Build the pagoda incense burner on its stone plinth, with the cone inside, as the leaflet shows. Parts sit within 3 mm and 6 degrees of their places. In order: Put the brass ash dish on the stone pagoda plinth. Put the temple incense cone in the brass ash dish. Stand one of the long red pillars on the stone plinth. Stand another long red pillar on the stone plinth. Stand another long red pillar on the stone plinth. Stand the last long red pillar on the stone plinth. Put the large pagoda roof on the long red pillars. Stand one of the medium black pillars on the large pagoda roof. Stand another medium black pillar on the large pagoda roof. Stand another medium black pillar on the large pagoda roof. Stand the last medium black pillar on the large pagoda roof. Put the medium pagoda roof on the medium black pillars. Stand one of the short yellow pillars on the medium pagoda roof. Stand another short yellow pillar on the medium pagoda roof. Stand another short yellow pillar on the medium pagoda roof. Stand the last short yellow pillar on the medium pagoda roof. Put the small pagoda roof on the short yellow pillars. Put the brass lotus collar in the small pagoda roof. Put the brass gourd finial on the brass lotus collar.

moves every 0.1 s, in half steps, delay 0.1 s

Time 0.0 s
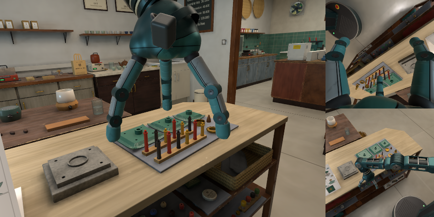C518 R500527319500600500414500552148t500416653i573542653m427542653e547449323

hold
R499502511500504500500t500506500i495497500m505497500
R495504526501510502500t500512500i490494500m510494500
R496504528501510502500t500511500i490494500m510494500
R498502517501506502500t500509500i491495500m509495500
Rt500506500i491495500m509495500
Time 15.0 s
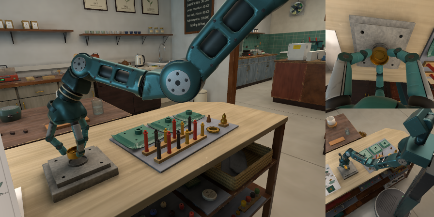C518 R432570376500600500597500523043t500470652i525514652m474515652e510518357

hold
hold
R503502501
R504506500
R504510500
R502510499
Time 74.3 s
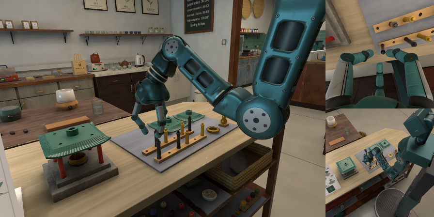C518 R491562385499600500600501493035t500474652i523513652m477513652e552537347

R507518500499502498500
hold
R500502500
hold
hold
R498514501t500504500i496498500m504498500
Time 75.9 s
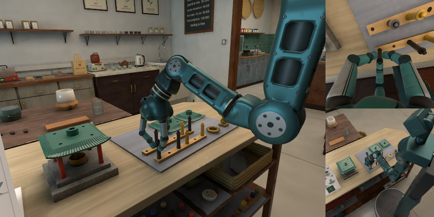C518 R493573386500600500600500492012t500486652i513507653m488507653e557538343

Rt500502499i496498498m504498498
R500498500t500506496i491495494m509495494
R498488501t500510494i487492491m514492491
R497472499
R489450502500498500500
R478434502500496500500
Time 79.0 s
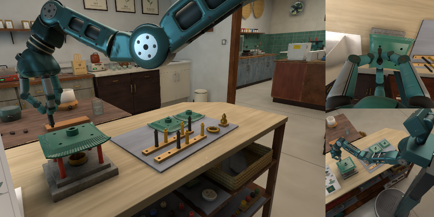C518 R418538378500600500597500525009t500487652i511506652m489506652e495500362

R502520499
R500520500
R498518501
R500518500
R500516500
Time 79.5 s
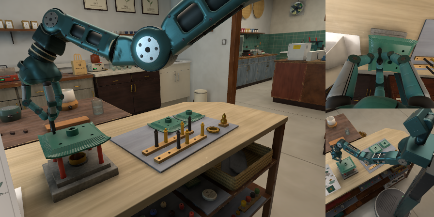C518 R418543378500600500597500525009t500487652i511506652m489506652e495501361

R500516500
hold
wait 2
Rt500507497i491494495m510494494
R500500500t500502499i497498498m503498498
Rt500499500i501500500m499500500
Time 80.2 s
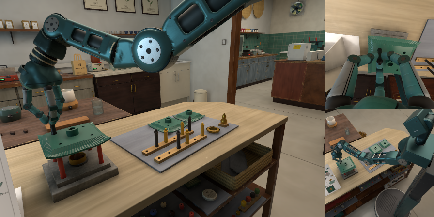C518 R418545378500600500597500525010t500487652i512507652m488507652e496502361

Rt500499500m499501500
Rt500498500i501501500m499501500
Rt500498500i502501500m498501500
Rt500494500i505503500m494503500
Rt500490500i509505500m490506500
Ri508505500
hold
R500496500t500498500m498501500
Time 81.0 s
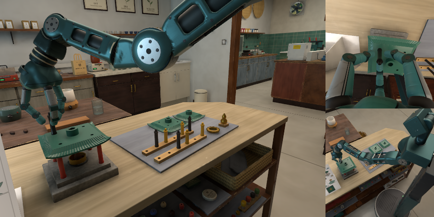C518 R418545378500600500597500525030t500476652i520511652m479512652e496502361

R500482500
R500464500
R503450501
R509448504
R528462512500498500500
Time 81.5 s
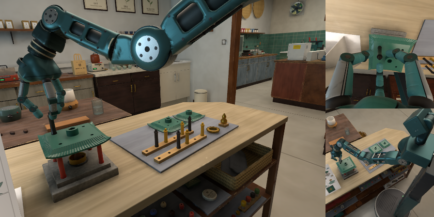C518 R418539378500600500597500525035t500474652i522513652m477513652e495501362

R553482522500496500500
R581502531500494500500
R598514540499494498500
R609526543499494498500
R609530543501494497500
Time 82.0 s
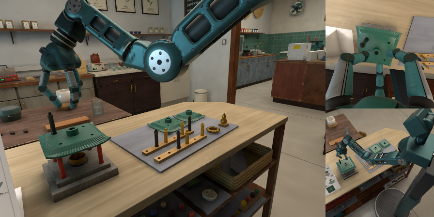C518 R433535384499600500596501528035t500474652i522513652m477513652e504509365

R608534541501494497500
R606536542
R606542542
R604544543
R603546541
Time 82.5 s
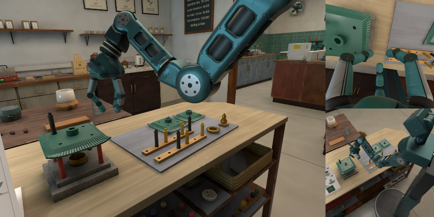C518 R461544394499600501595500532035t500474652i522513652m477513652e522523367

R600550541499502498500
R594556538499504498500
R584558532499506498500
R560554523
R536546514502502499500
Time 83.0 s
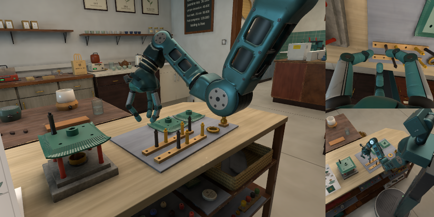C518 R486557403500600500596500529035t500474652i522513652m477513652e540531364

R516534507
R504520502
R500508500
hold
R500500500
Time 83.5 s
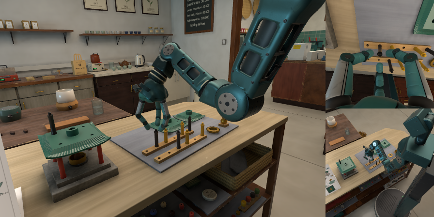C518 R491565405500600500596500529035t500474652i522513652m477513652e544533362

hold
R500502500t500502500i498499500m502499500
R500514500t500504500i496498500m504498500
R500526500m504498500
R500534500t500504500i496498500m504497500
R500532500t500504500i496498500m504497500
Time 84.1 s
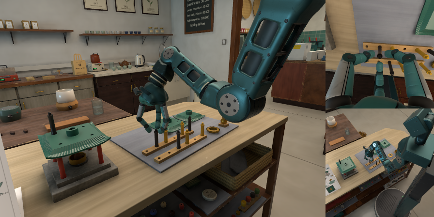C518 R491568405500600500596500529028t500478652i519511652m481511652e545533361

R500526500i496498500m504497500
R500516500t500504500i496498500m505497500
Rt500504501i496498501m505497500
Ri496498501m505497500
R500500500t500504500i496497500m505497500
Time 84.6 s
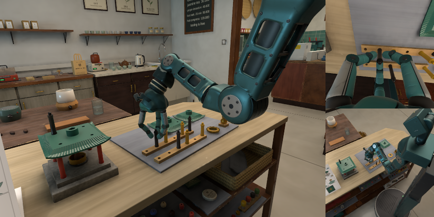C518 R491573405500600500596500529015t500484653i514508653m487507653e546534360

Rt500506500i494497500m505497500
Rt500502499i496498498m503498498
Rt500506497i491495495m508495495
R500500500t500510494i486492491m513492491
R500488500t500511494i485492491m514492491
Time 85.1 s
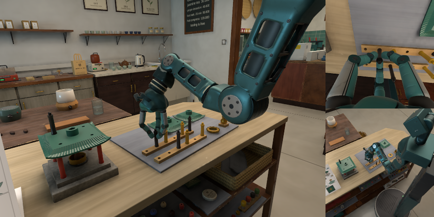C518 R491573405500600500596500529010t500486653i511507653m489506653e546534360

R499472498
R491450493
R483436487500498500500
R464426475500496500500
R447424461500494500500
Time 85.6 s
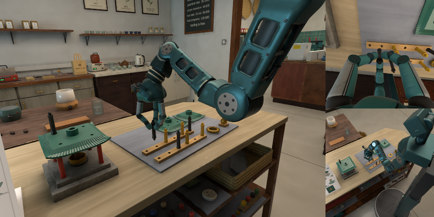C518 R488562404500600501596500529009t500486652i511506653m490506652e543533361

R434428451500494500500
R428436445497494499500
R424444442497496499500
R422448442500496500500
R421454440500496500500
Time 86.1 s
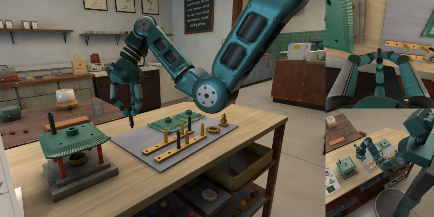C518 R471545391500600500594500534009t500486652i511506653m490506652e530528364

R417458437
R416462436498498501500
R416466436
R414472437
R414478437501502502500
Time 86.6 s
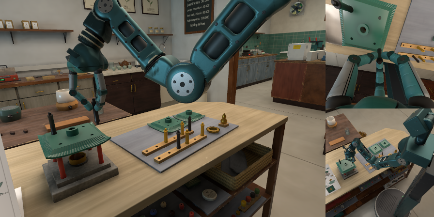C518 R449536375501600500593499536009t500486652i511506653m490506652e514520361

R421488440
R429500447501502502500
R450514462
R471524478499502503500
R488522491
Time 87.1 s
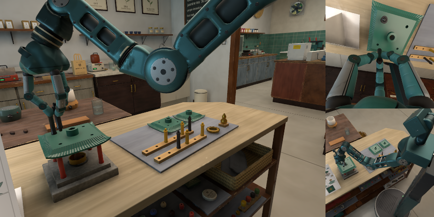C518 R431535362501600501594499534009t500486652i511506653m490506652e502512354

R497516499
hold
hold
hold
hold
R501508502
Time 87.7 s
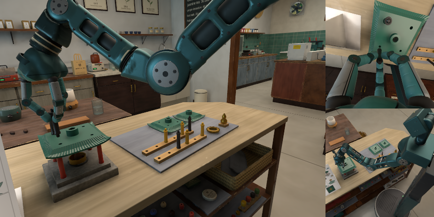C518 R430538362500600500594500534009t500486652i511506653m490506652e503513353

R501516502
R501520502
R501520502
R500518500
R500518500
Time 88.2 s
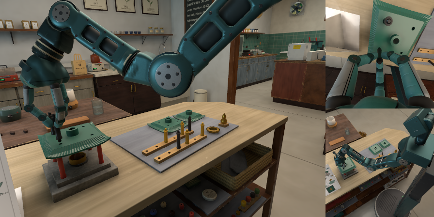C518 R431542362500600500594500534009t500486652i511506653m490506652e504514353

R500518500
R500516500
R500510500
hold
hold
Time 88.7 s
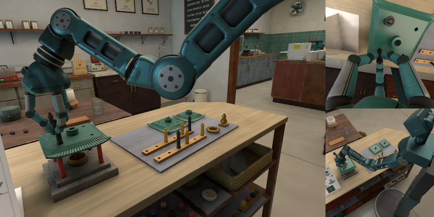C518 R431545362500600500594500534009t500486652i511506653m490506652e505515353

hold
R500502500t500508496i489494493m510494494
R500500500t500503499i496498498m504498498
Rt500499500i501500500m499500500
Rt500499500
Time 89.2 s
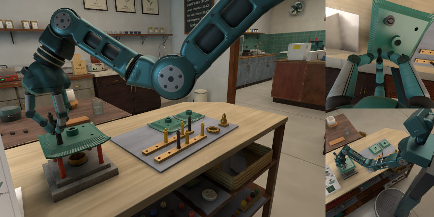C518 R431545362500600500594500534010t500486652i512507653m489506652e505515353

Rt500498500i501501500m499501500
Rt500498500i502501500m498501500
Rt500494500i506503500m494504500
Rt500489500i510506500m489506500
Rt500492500
Rt500495500
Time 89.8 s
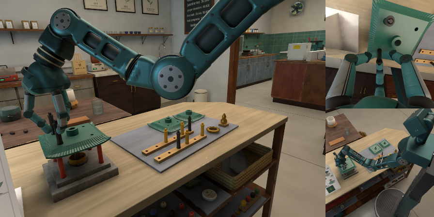C518 R431545362500600500594500534024t500479653i517510653m483510652e505515353

hold
R500490500
R500474500
R501458502
R503448501
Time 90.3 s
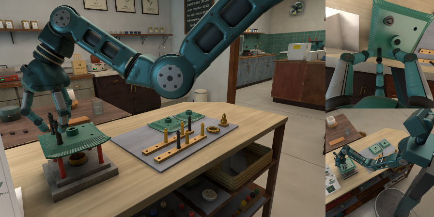C518 R431543362500600500594500534036t500474653i523513653m477513653e505514353

R514456508
R533472517500498500500
R559494530
R580510541499496498500
R596522548
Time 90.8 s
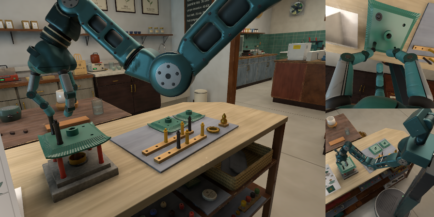C518 R437535365499600500594501535037t500474653i523513653m477513653e506515355

R600526552
R600530552
R600532552
R599534551501502497500
R599536551501506497500
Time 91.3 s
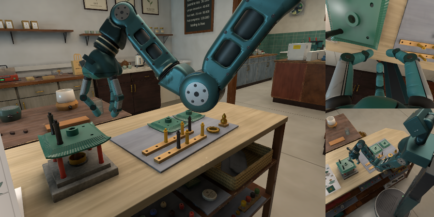C518 R462541378499600500593501536037t500474653i523513653m477513653e524526359

R598538549499508498500
R599540551500508500500
R599540551502508499500
R597542550501510497500
R593544548501514497500
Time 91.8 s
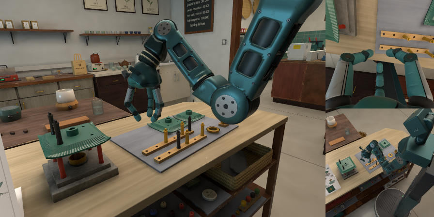C518 R488551390499600500595501530037t500474653i523513653m477513653e542533358

R589546545500514500500
R573544538500512500500
R553538527501510497500
R530530515
R513522506502502499500
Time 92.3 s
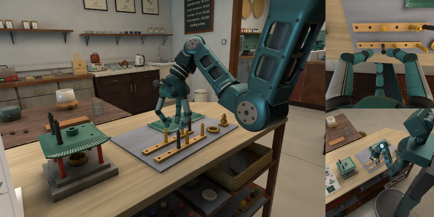C518 R509562400499600499598501520037t500474653i523513653m477513653e554536353

R501512502
R498504501
hold
R500500500
hold
R500508500t500505500i495497500m505497500
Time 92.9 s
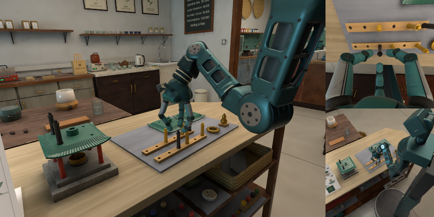C518 R510565401500600500598500519037t500474653i523513653m477513653e555536352

R498520501
R500530500t500505500i495497500m505497500
R500534500t500505500i494497500m505497500
R500530500t500505500i495497500m505497500
R500522500t500505500i494497500m505497500
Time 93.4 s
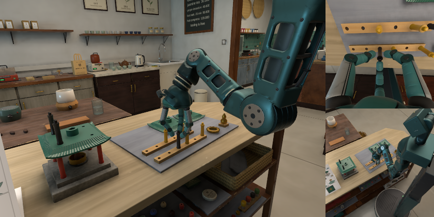C518 R510571401500600500598500519022t500481653i517510653m483510653e556537350

R500512500t500505500i494497499m505497500
Rt500505500i494497499m505497500
Rt500505500i494497500m505497500
Rt500503498i496497497m505497497
Rt500506496i490494494m510494493
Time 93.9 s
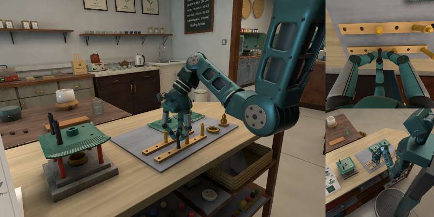C518 R510573401500600500598500519011t500486653i511507654m488507654e556537349

Rt500510494i486492490m515491490
Rm514492491
R500492500t500510495
R500476500
R488458500
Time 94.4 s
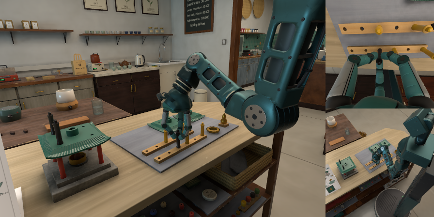C518 R510572401500600500598500519009t500486652i510506652m489506652e556537349

R470442497500498500500
R446434490500496500500
R420432487500494500500
R403436485
R396442485497496499500
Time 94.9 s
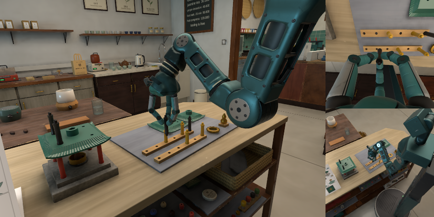C518 R497557399500600501598500522009t500486652i510506652m489506652e549535356

R392448482
R392452482500500500500
R391456480501502502500
R389458481501504502500
R389460481501506502500
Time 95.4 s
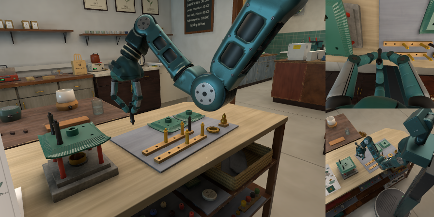C518 R470544395501600500598499522009t500486652i510506652m489506652e530527365

R388462482499506503500
R390468483499508503500
R393474484501508502500
R410486485501508502500
R433498488501506502500
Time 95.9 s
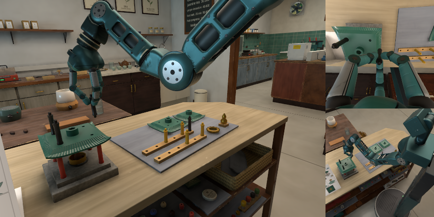C518 R442536392501600500599499516009t500486652i510506652m489506652e510514367

R462508494501504502500
R483512498
R497510502
hold
hold
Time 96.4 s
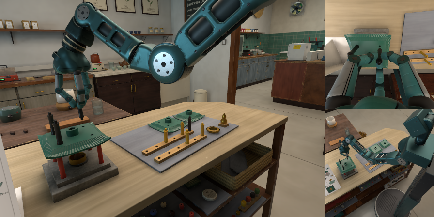C518 R434538391501600500599499513009t500486652i510506652m489506652e504509367

hold
R500508500
R500516500
R500522500
R500522500i488492493m513491492
R500520500
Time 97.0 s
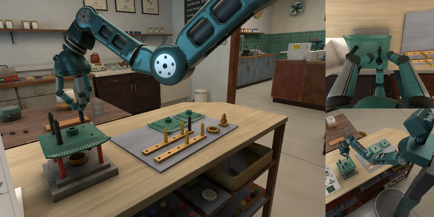C518 R434541391500600500599500513009t500486652i510506652m489506652e505510366

R500518500
R500516500
R500516500t500510495m513491492
R500510500i488492493m513491492
Ri488492493m513491492
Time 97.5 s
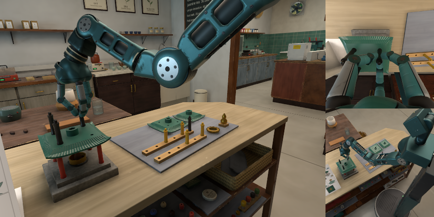C518 R434545391500600500599500513009t500486652i510506652m489506652e507512366

Ri488492493m513491492
Ri488492493m513491492
Rt500508496i491494494m510493494
R500502500t500503499i497498498m503498498
R500500500t500499500i501500500m499500500
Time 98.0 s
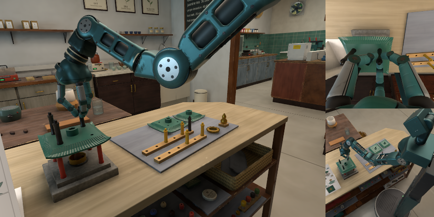C518 R434546391500600500599500513009t500487652i510506652m489506652e507512366

Rt500498500
Rt500498500i501501500m499501500
Rt500498500i502501500m498501500
Rt500494500i506504500m494503500
Rt500490500i510506500m490506500
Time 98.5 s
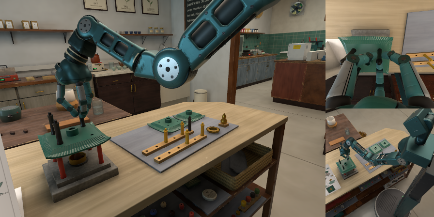C518 R434546391500600500599500513014t500484652i512507652m487508653e507512366

Rm492505500
hold
R500498500
R500484500
R500466500
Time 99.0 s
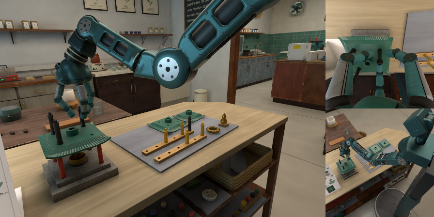C518 R434546391500600500599500513035t500474652i522513652m478513653e507512366

R501452502
R506448503500502500500
R523460512500504500500
R546478524500508500500
R572496539499514498500
